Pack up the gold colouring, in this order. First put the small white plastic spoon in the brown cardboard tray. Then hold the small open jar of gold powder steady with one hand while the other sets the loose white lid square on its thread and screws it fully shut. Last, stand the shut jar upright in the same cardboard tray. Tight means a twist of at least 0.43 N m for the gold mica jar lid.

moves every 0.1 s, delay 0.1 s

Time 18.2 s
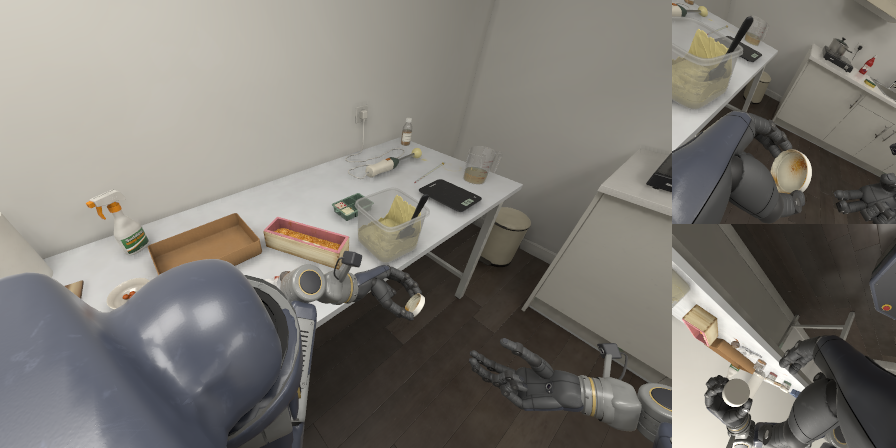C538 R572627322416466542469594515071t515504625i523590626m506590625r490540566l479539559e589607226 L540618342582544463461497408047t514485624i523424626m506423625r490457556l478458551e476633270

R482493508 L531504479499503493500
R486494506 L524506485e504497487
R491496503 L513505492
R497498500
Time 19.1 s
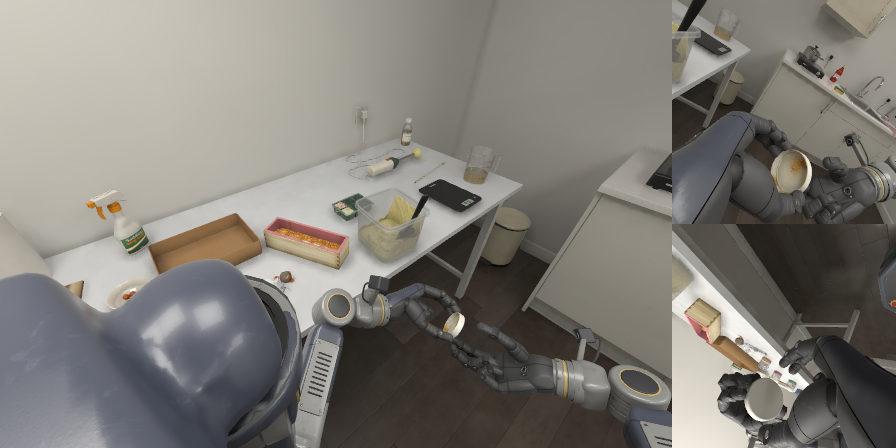C538 R564624327416466543469594515071t515504625i523590626m506590625r490540566l479539559e587608227 L554620333584534458456500410047t514485624i523424626m506423625r490457556l478458551e478632261

Ri500496500m500495500 L506501495
Rt500504500i500496500m500495500 L506502494501499501500
Rt500504500i500496500m500495500 L506502493
Ri500496500m500495500 L507502493
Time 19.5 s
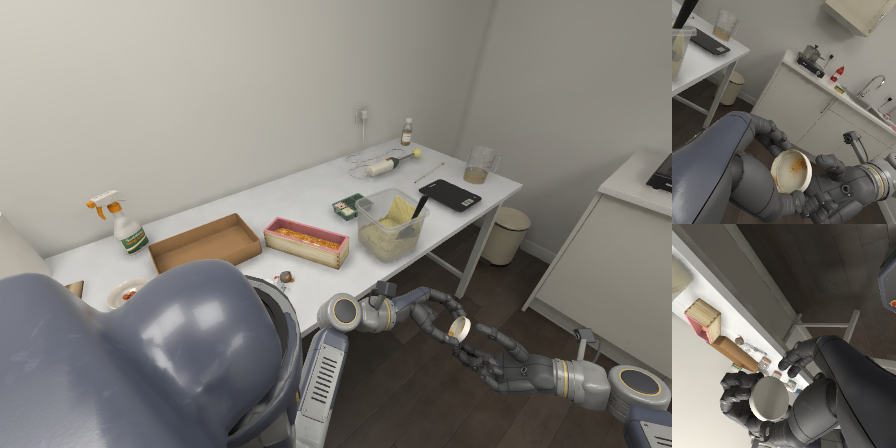C538 R564624327416466543469594515060t515509625i523585626m506583625r490540566l479539559e587608227 L557621331584535459456501410047t514485624i523424626m506423625r490457556l478458551e479631259

Rt500504500i500496500m500495500 L506502495501500501500
Rt500504500i500495500m500495500 L504502496
Rt500504500i500495500m500495500
Rt500498500i500495500m500495500
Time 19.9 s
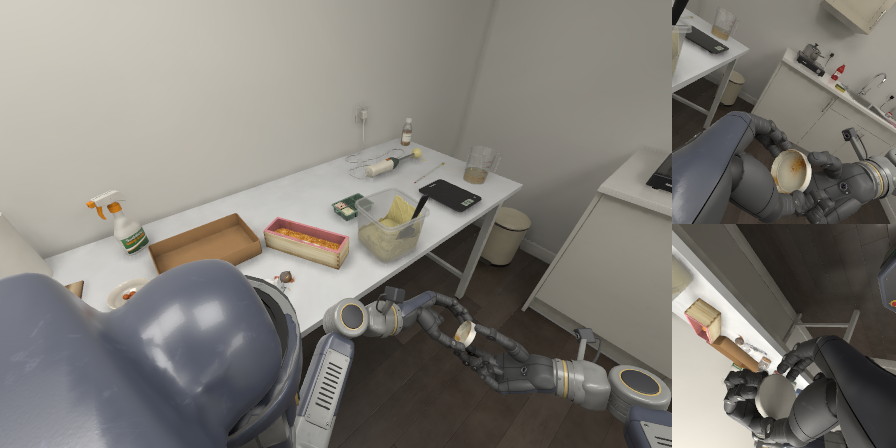C538 R564624327416466543469594515051t515512625i523579626m506577625r490540566l479539559e587608227 L560622329584537460456501410047t514485624i523424626m506423625r490457556l478458551e478631258

Rt500498500i500495500m501500500 L500499498
Ri500495500
Rt500501500i500499500m500499500
Rt501509499i500497499m500495499r500500499
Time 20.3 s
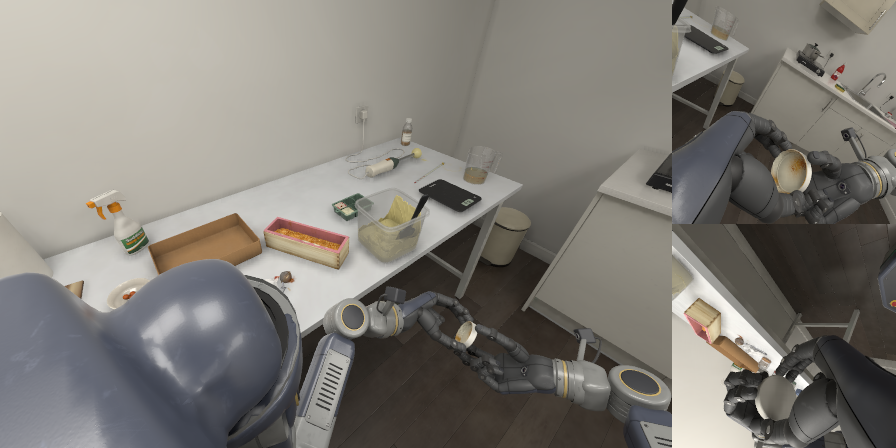C538 R564624327416466543469594515050t515510625i524575626m506576626r490540566l479539559e587608227 L560622329584537460456501410047t514485624i523424626m506423625r490457556l478458551e479631258

R499499499t501516499i500494499m499492498r500500497l500500498
Rt501519497i499492498m500491497l501500497
Rt501517498r500500497
Rt501518497i499490498m500489497r500500497l501501497
Rr500500497
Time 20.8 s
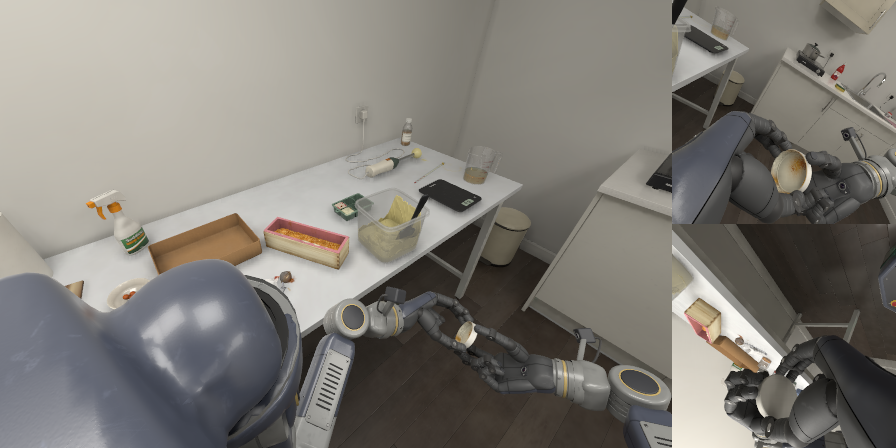C538 R564624327416466543469594516047t515513624i524574625m506575625r490540563l479539556e587609227 L560622329584537459456501410047t514485624i523424626m506423625r490457556l478458551e479631258

Rr500500497l500500498 Lt502486499i499508499m501507499
R499499499i499491499r500500497l500500498 L498499500t501495500i500503500m500503500
R498499500 Lt500501500i500499500m500499500
R497498500t501519498m500490498r500501497l500501498 L497499500t500502500i500498500m499498500
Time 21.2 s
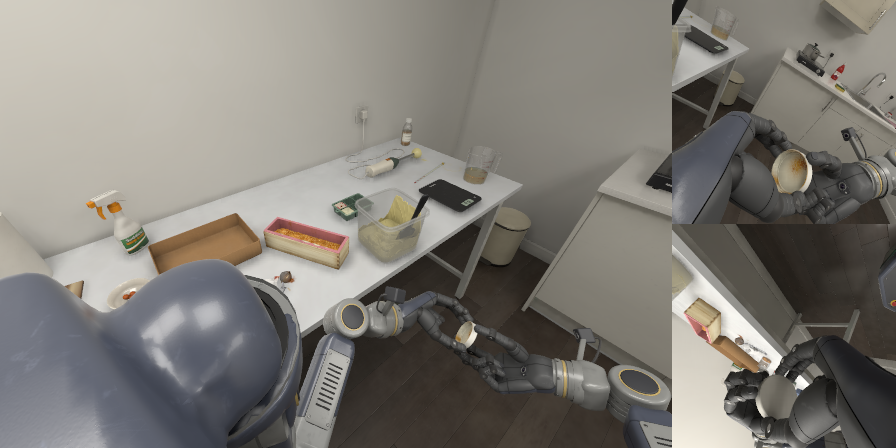C538 R564624327416466543469594515046t515512624i524574625m506574625r490540559l479539553e587609227 L560622329584537459456501410048t515486624i523423626m506423626r490457556l478458551e478631258

R497498500 L495498501t500503500i500497500m500497500
R501500498 L488494505t500504500i500496500m500496500
R505502496 L479491509500499500500t500510500i500488500m500489500r500501502l500501501
R509502494502498498500r500501499l500501499 L470491511500497500500t500512500i500485500m500486500r500502506l501502505
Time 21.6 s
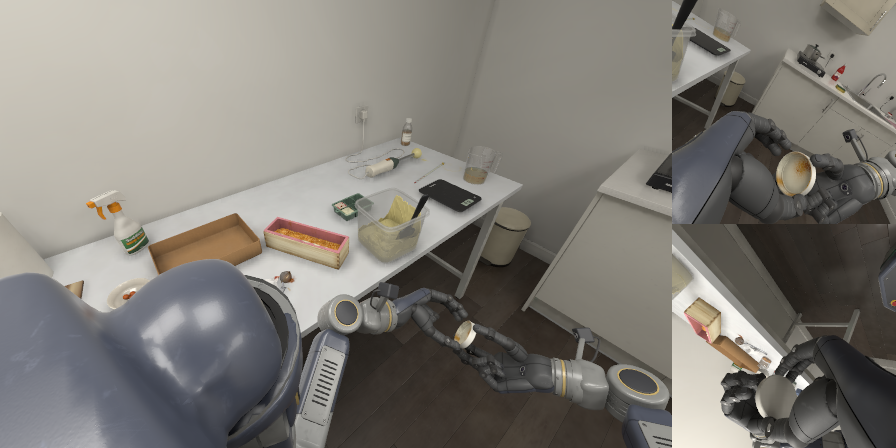C538 R564624327416466543469594515047t515512624i524574625m507574626r490541557l479540552e586609227 L556620331584537460456501410056t514490624i523419626m506419626r490457556l478458551e479631259

R510501492505495494500 L463493511500494501500r500502504l500502504
R508499492509491489500 L456498509499486502500r500503504l501502504
R504496492513487485500r499501499l500501500 L452505505498479503500t501502500r500502504l500501504
R502493491515486483500 L450509502498476503500e533479461
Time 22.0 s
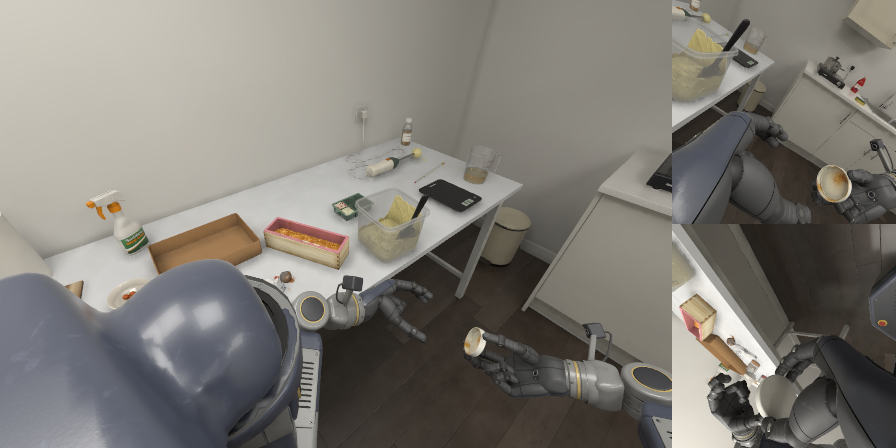C538 R567625324409472530479595522047t515512624i524574625m507574626r490542557l478541551e588606229 L539619336589538474472499404080t514501624i524405626m506406626r490460561l478461556e483630255

R502493491515486483500 L449511503498475504500l500499503e535477467
R502493492515485483500 L449511504498475504500r500500502l501500502
R501492493514485483500 L450511504499475504500r500499501
R500492493514485482500 L450511504499475504500r500499501
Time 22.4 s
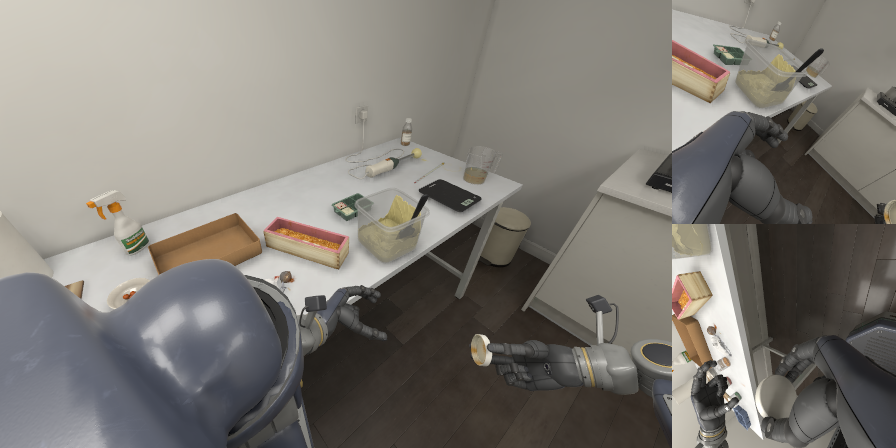C538 R568623320400493505496591541047t515512624i524574625m507574626r490542556l478542551e591600232 L517623340590542507509496401081t515502625i524405626m506406626r490461565l479461560e497620240

R500492492515486482500 L450511504498475503500r500499501
R500492491515486483500 L450510504498475503500e515486492
R500493491515485483500e509491496 L451510504498475504500e511488493
R499492491515485483500 L451510504498475504500e506490493
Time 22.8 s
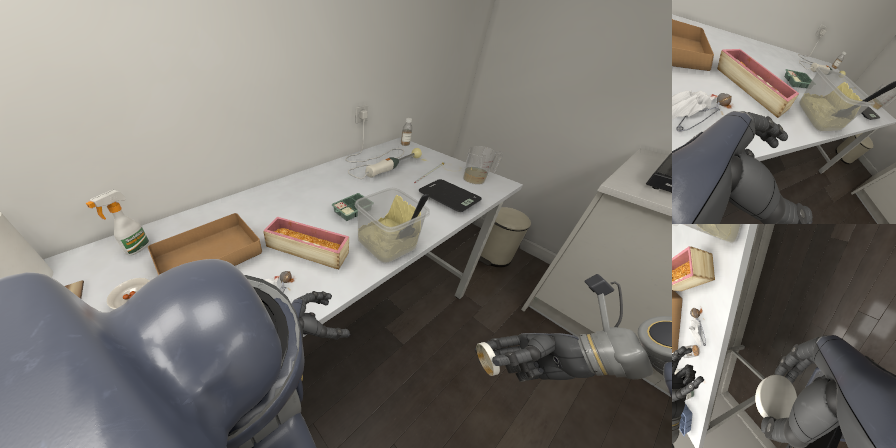C538 R569621316404521484508579561047t515512624i524574625m507574626r490542556l478542551e594596232 L494628343579548538546495411081t515502625i524405626m506406626r490460566l479461560e506612235

R499492491514486483500 L451511505499475504500e506493497
R498492491514486483500 L452511505499475504500e504497499
R499492491515485483500 L452511506498475503500e501501502
R498492490515485483500 L452510507499479503500e495510509
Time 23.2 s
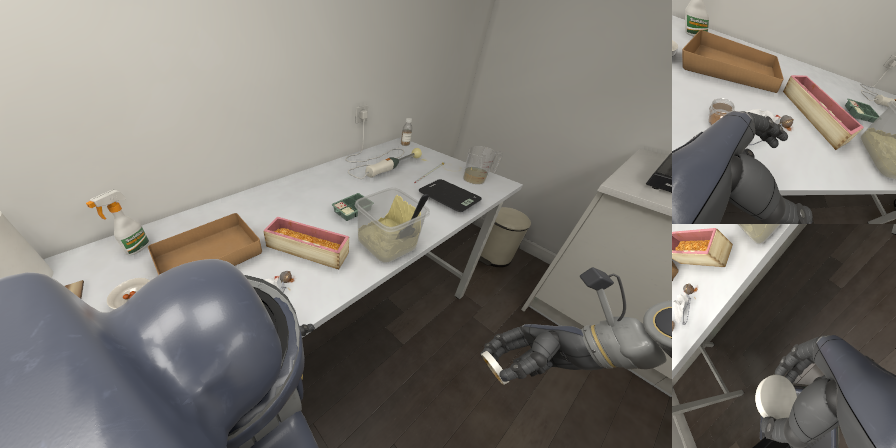C538 R569619312418550472510560579047t515512624i524574625m507574626r490542556l478542551e598593229 L472633346557553563576496435081t515502625i524405626m506406626r490460566l479461560e509609234

R498493490515485483500 L451510508499484502500e490518515
R498493490514485483500 L451511509499486502500e486521519
R498492490514486484500 L451511509499487502500e487521522
R497493489515486484500 L452511509499487502500e485520522
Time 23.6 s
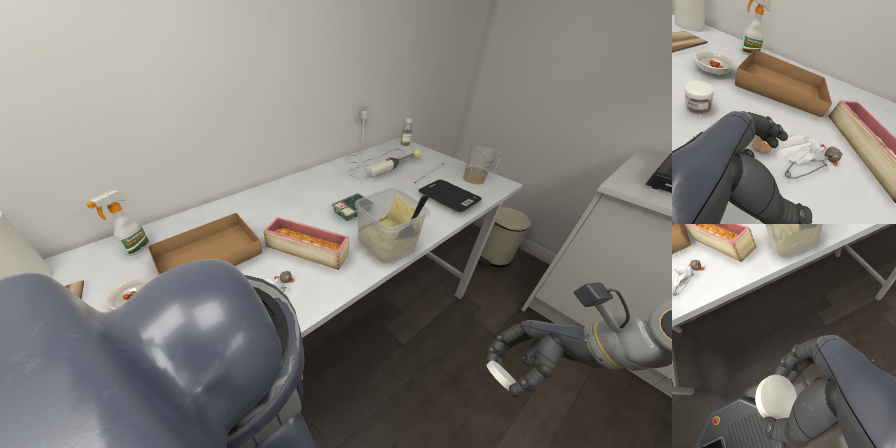C538 R570617307442576470504539592047t515512624i524574625m507574626r490542556l478542551e601592225 L450638350538555574589498455081t515502625i524405626m506406626r490460566l479461560e505616240

R497494488515485483500 L453510508499487502500e485519523
R498494488515485483500 L458508507499489502500e487516522
R498494488515486483500 L465507505499491501500e486511516
R498494488514486483500 L480504503500494501500e491505507
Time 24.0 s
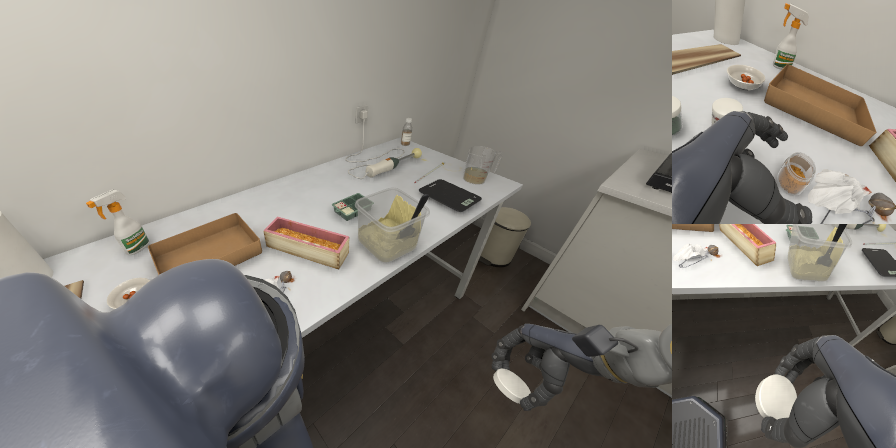C538 R570615303470593480489517598047t515512624i524574625m507574626r490542556l478542551e604592218 L430642354523557579596500472081t515502625i524405626m506406626r490460566l479461560e498624250

R498495488514485483500 L493501500
R498496488513487486500
R499497490510490489500
R499497495506494493500
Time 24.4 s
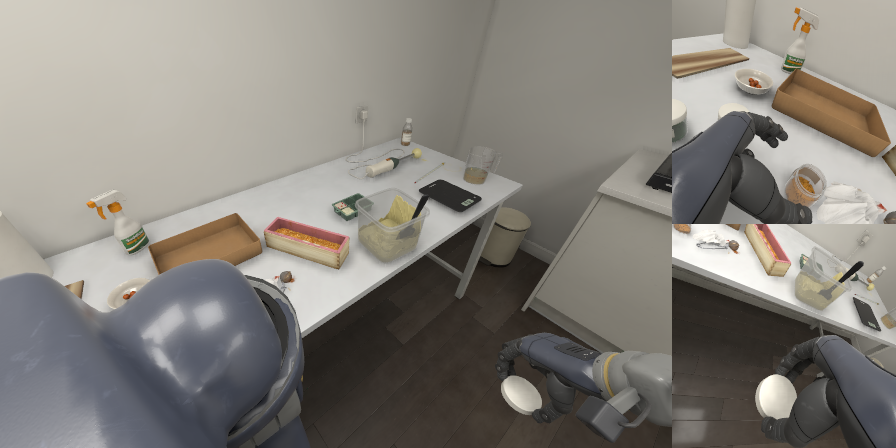C538 R571613299495600497472502596047t515512624i524574625m507574626r490542556l478542551e605594211 L427643355520557579597500475081t515502625i524405626m506406626r490460566l479461560e496626252

R499499498
hold
hold
L501505505t500497500i500502500m500503500
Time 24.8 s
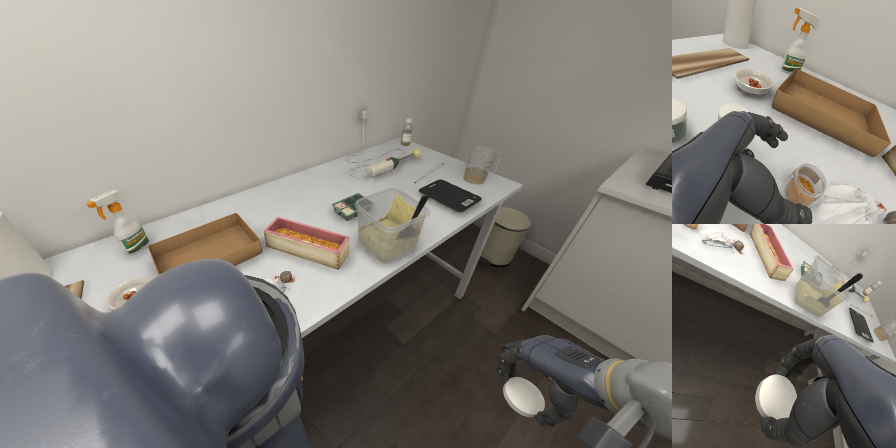C538 R571613298500600500468500595047t515512624i524574625m507574626r490542556l478542551e605595209 L427643355520557579597501475081t515502625i524405626m506406626r490460566l479461560e496626251

L503512510t500495500i500503500m500505500
L504516514i500503500
L504518516t500496500i500503500m500505500
L504519516t500496500i500503500m500505500
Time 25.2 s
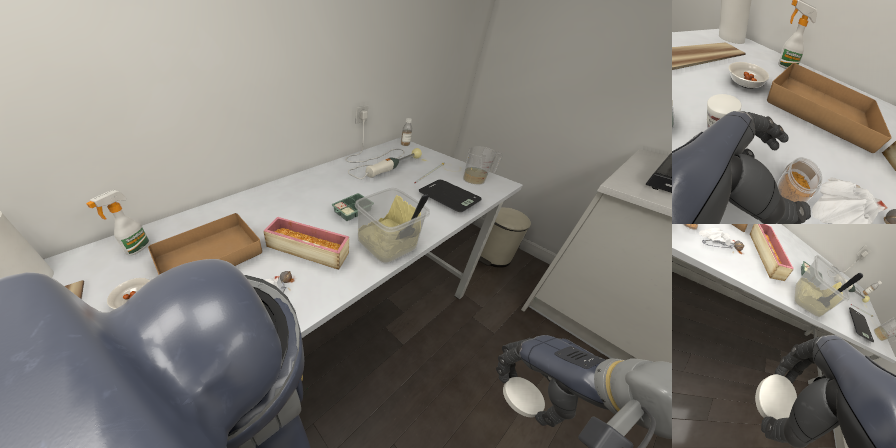C538 R571613298500600500468500595047t515512624i524574625m507574626r490542556l478542551e605595209 L429648360520557579597501475073t515497625i523408626m506410626r490460566l479461560e495627253

L504519514t500496500i500503500m500505500
L502516508t500496500i500503500m500505500
L500511504t500496500i500503500m500505500
L500508501t500496500i500503500m500505500
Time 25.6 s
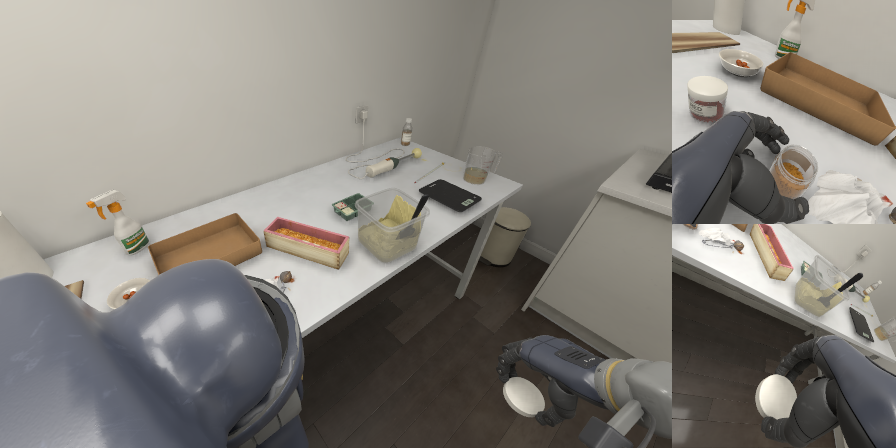C538 R571613298500600500468500595047t515512624i524574625m507574626r490542556l478542551e605595209 L430656365520557579597501475063t515492625i523412626m506417626r490460566l479461560e493628255

L500507500t500496500i500503500m501505500
Lt500496500i500504500m501505500
Lt500496500i500504500m500505500
Lt500496500i500504500m500506500
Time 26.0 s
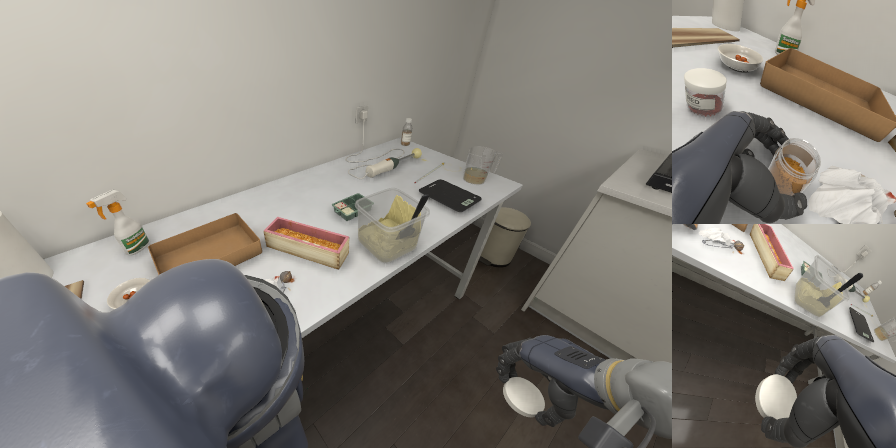C538 R571613298500600500468500595047t515512624i524574625m507574626r490542556l478542551e605595209 L430659366520557579597501475053t515488625i523416626m507423626r490460566l479461560e492628256

Lt500501500i500504500m500501500
Li500504500
Li500505500
Li500505500
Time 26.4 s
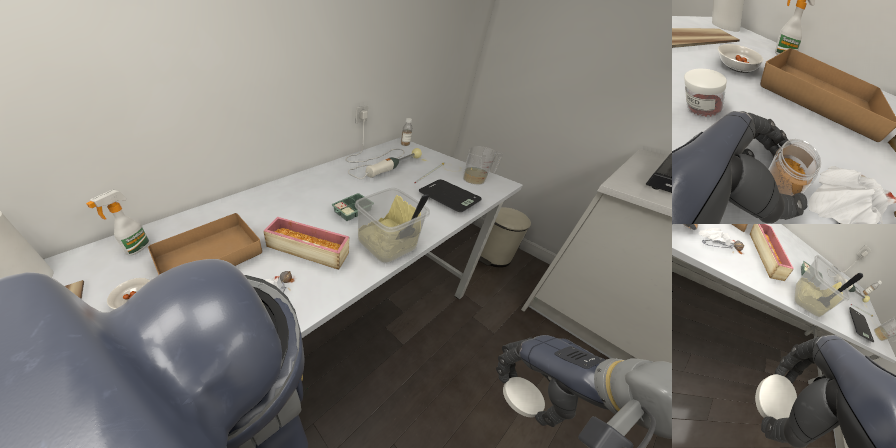C538 R571613298500600500468500595047t515512624i524574625m507574626r490542556l478542551e605595209 L430659366520557579597501475051t515489625i523421626m507424626r490460566l479461560e492628256

Li500506500
Li500503500
Lt501481497i499508498m499509497r500500499l500499498
R498499499500498500500 L500495500t502463491i499516496m499517494r500500497l500500497
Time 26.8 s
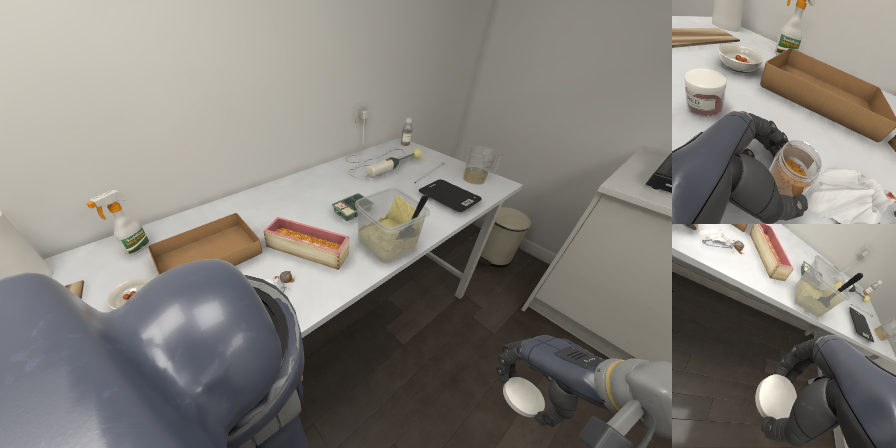C538 R571613298500600500468500595047t515512624i524574625m507574626r490542556l478542551e605595209 L430658366520557579597501475050t515490625i523425626m507424626r490460566l479461560e492628256

R496499500500493500500 L500485500t504453485i498522494m499521492
R494499502500488500500 L499474499t504454484i498524493m500523492r500500497l501500497
R493499503500484500500 L500466498t504454484r500500497e498501500
R492499502500481500500 L505464497500503500500t504454484i497525493m499524492l501499498e496500497
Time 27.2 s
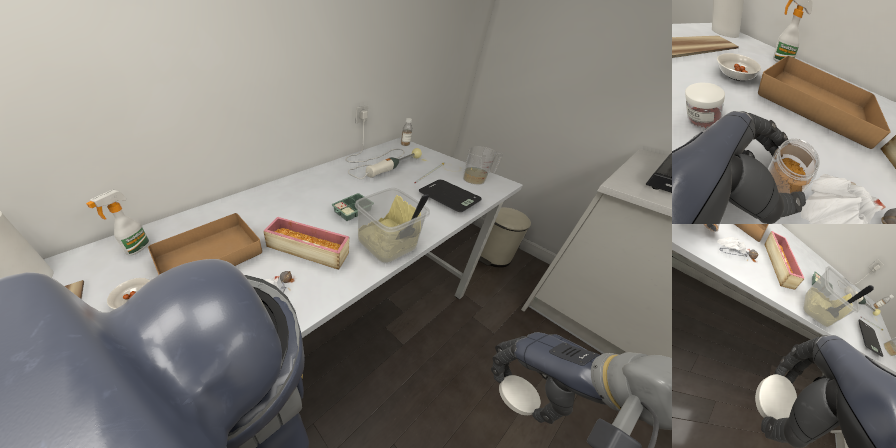C538 R569613299499600499456500590047t515512624i524574625m507574626r490542556l478542551e605594210 L430650366520557579597501475045t515485624i524426625m507426625r491460562l479461556e493628256

R492499502500481500500 L513467495500507500500t505453483i497526493m498525491r499500497l500500498
R492498503501481500500 L522476492500513500500
R491498503501481500500 L532487488500520500500t505451482i497527492m499526490r500500497l500500498
R491499502500481500500 L539494486501525500500
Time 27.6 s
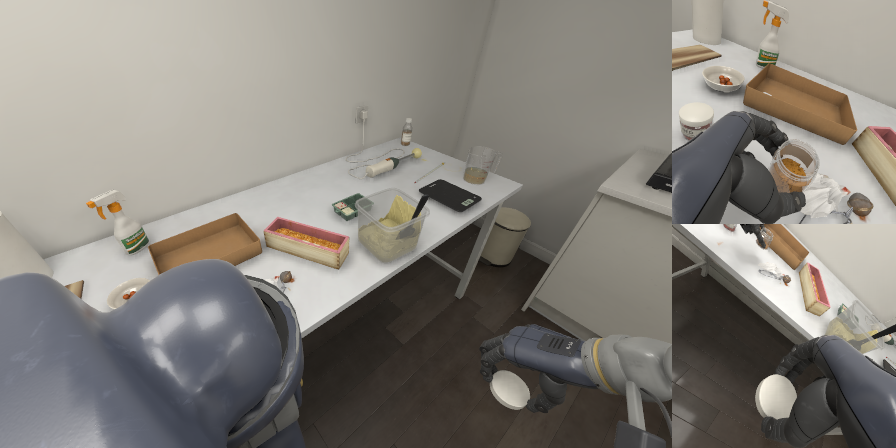C538 R566612301500600500432500573047t515512624i524574625m507574626r490542556l478542551e605592215 L438638363531558575592501461044t515486624i524426626m506427625r490460559l479461554e492628253

R491499502500481500500e499491515 L541498485501526500500
R492499502500481500500 L543500485500526500500i498527492m500526490r500499499l500499499
R492499503500481500500 L544500486500526500500e497496490
R492499503500481500500 L544500486500526500500
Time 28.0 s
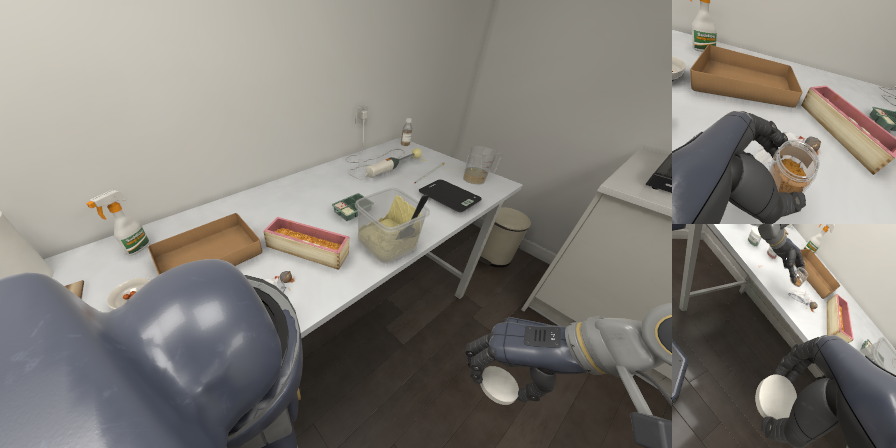C538 R562612302500600500414500550047t515512624i524574625m507574626r490542556l478542551e604589222 L458638356558558558570501429044t515486624i524427626m506427625r491460558l479460552e491625245

R491499503500481500500 L544500486500526500500i496527492r499499499l500499499
R491499502500481500500 L544500486500526500500
R491499502500481500500 L543500485500526500500
R492499503500482500500 L543500484501526500500t505449481m499526490r500498499
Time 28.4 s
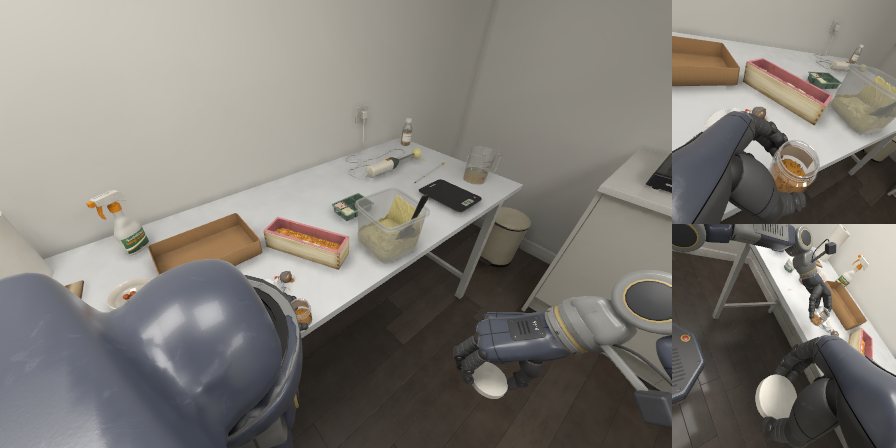C538 R558612304500600499403500523047t515512624i524574625m507574626r490542556l478542551e601586230 L479638349575558531537501407044t515487624i523427626m506427625r490459557l478459551e488624242

R492499503500482500500 L544500484500526500500
R492498502500481500500 L543500482500526500500
R491499502500481499500e491487518 L542500480500526500500
R491499502500481499500 L542499478500526500500
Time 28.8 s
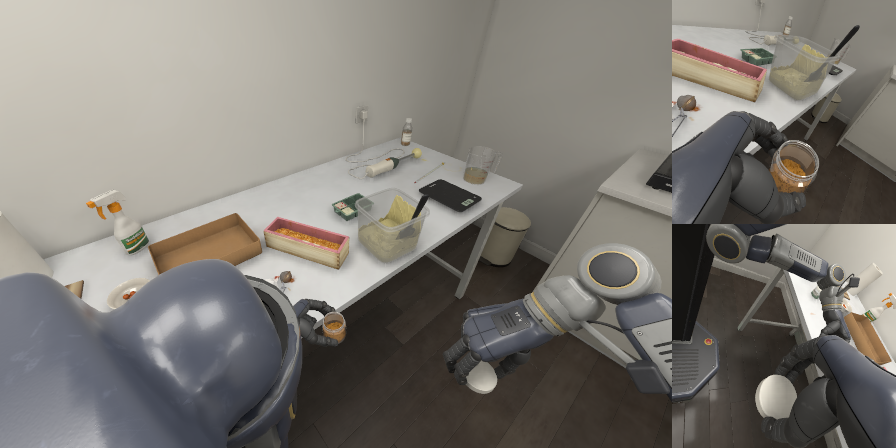C538 R555611305500600499400500494047t515512624i524574625m507574626r490542556l478542551e597583239 L499638341581559500499502400044t515486625i523427626m504428626r490457556l478459551e482625243

R492499502500481500500 L542499477500526500500
R492498502500481500500 L542499477500525500500
R492499502500481500500 L542499476500525501500
R492501502500481500500 L543499476500526501500
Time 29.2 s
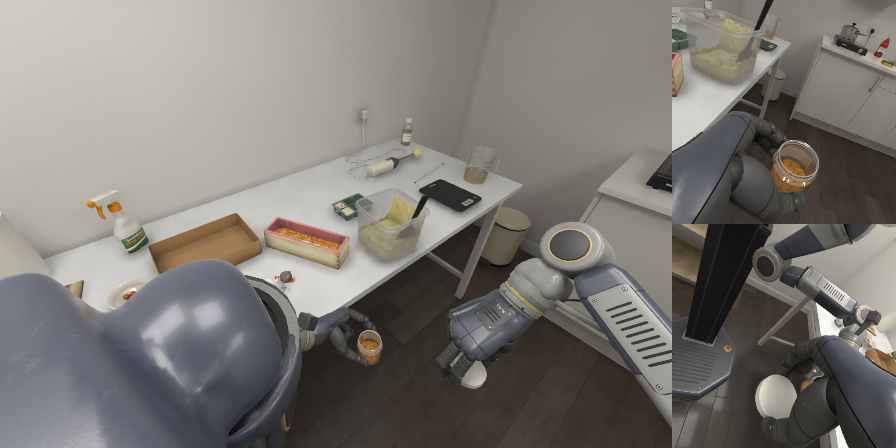C538 R551611307500600499406500465047t515512624i524574625m507574626r490542556l478542551e592578247 L517638330574559469460501408044t515486625i523427626m504428626r490457556l478459551e476627247

R493504502500481500500e486487515 L543499476500526500500
R495508501501481500500e489485513 L543499476500525500500
R497514500501482500500e487492513 L543499475500525500500
R498518499500483500500 L541499476500523500500
